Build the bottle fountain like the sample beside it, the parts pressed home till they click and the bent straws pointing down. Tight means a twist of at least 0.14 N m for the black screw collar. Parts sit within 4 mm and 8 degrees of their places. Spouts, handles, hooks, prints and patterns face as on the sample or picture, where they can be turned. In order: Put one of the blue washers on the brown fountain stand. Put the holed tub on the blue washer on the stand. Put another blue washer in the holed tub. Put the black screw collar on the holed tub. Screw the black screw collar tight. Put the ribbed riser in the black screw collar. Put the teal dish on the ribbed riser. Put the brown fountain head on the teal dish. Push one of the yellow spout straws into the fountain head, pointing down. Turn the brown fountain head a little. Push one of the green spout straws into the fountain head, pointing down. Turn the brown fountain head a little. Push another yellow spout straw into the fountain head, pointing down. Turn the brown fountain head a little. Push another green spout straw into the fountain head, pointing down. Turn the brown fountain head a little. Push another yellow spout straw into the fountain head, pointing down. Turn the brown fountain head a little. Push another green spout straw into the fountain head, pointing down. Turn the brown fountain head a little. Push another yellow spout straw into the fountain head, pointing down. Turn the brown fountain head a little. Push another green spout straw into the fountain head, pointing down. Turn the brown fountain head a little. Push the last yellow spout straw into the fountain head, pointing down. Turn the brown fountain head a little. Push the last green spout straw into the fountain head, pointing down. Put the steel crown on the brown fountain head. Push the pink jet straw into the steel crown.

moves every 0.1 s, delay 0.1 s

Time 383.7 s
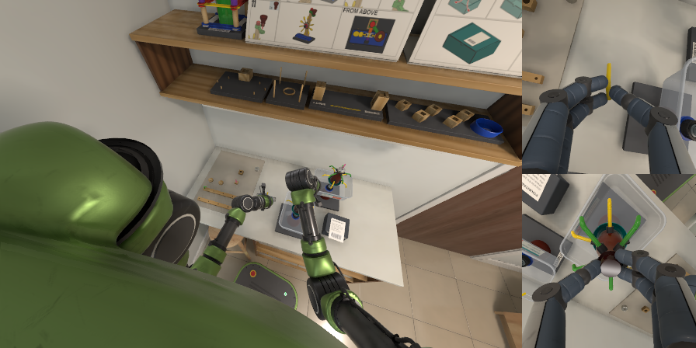C557 R546679332499600500409499458015t500484645i512515646m488516646e546650244 L507709348519579558597492479000t500509645i512490646m488492647e444651242

L524483442518532497500
L520484443518531495500
L518484446518531493500
L517487454518530490500
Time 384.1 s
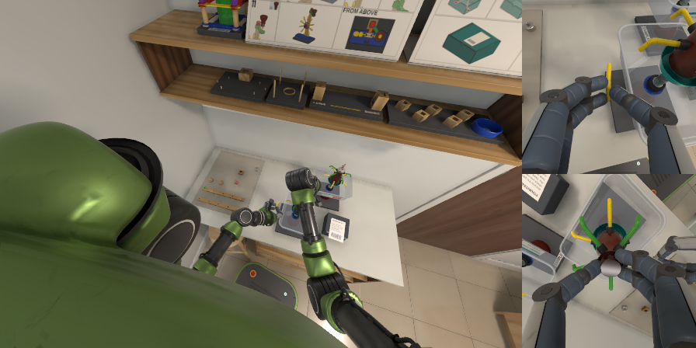C557 R546679332499600500409499458015t500484645i512515646m488516646e546650244 L516704330542566562584498445000t500509645i512490646m488492647e435647233

L518490464518528488500
L518493476516523487500
L518496489513518488500
L515498498510512490500t500494498m500506498
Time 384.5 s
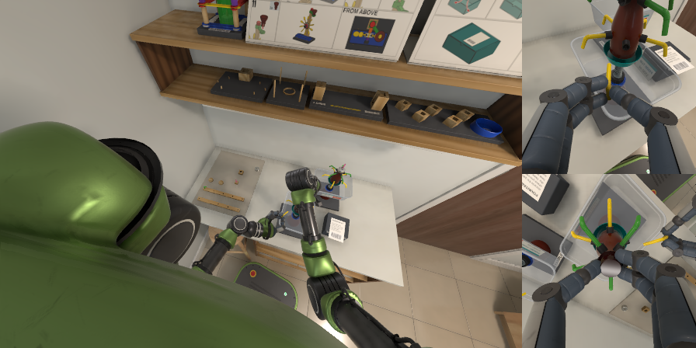C557 R546679332499600500409500458015t500484645i512515646m488516646e546650244 L523700318567548556563503422000t500509645i512490646m488492647e434644229

L512499502506507494500t500496499i500506498m500505499
L508500502503504497500m500505498
R500500499 Li500505498
hold
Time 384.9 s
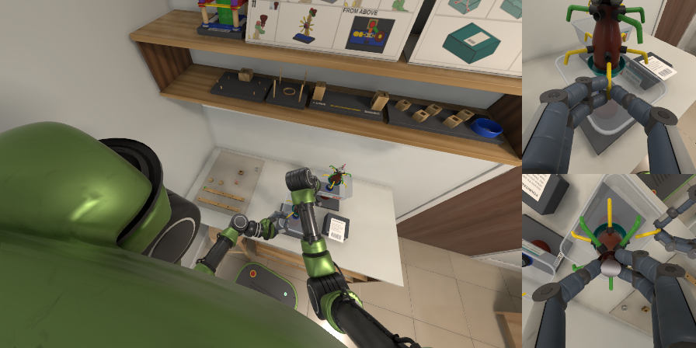C557 R546679332499600500409499458015t500484645i512515646m488516646e546650244 L527699317577537552555505416001t500510645i512491646m488492647e436646232

hold
hold
L501499499503498502500
L502499499506496504500
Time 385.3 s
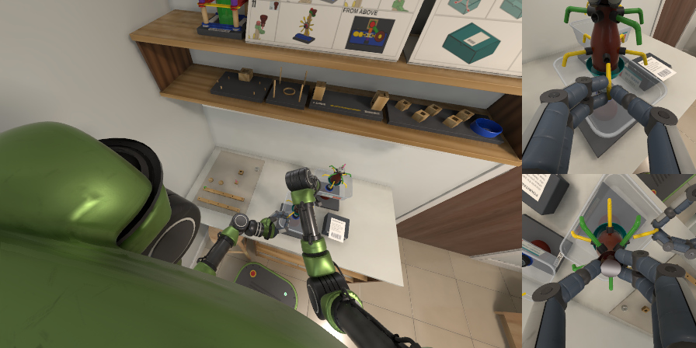C557 R546679332499600500409499458015t500484645i512515646m488516646e546650244 L527699317577537552554505416001t500510646i512491646m488493647e437647232

L502499499509495505500
L502499499510495505500
L502499500
L503499500504498502500
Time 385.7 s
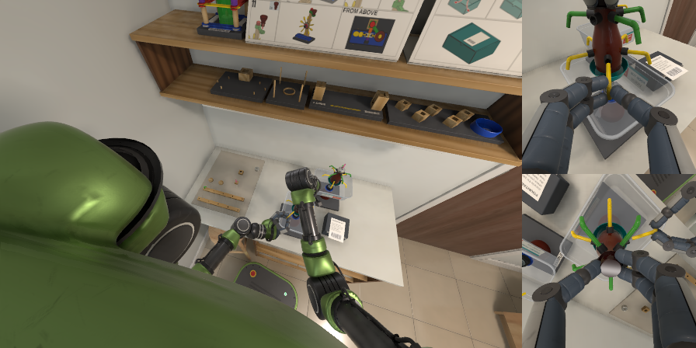C557 R546679332499600500409499458015t500484645i512515646m488516646e546650244 L528699318573535559558516420001t500510646i512491646m488493647e432646233

L503500501
L504500501
L504500502
L504500502
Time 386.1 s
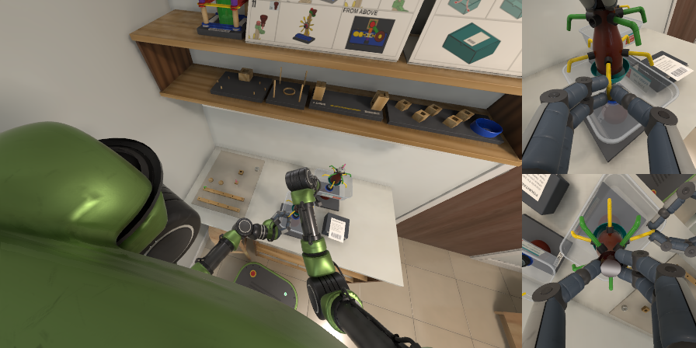C557 R546679332499600500409499458015t500484645i512515646m488516646e546650244 L529699318571535561558518421001t500510646i512491646m488493647e430646234

hold
hold
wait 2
L502499500t500491496i500507497m500506498
L503499501t500488495i500509496m500508497
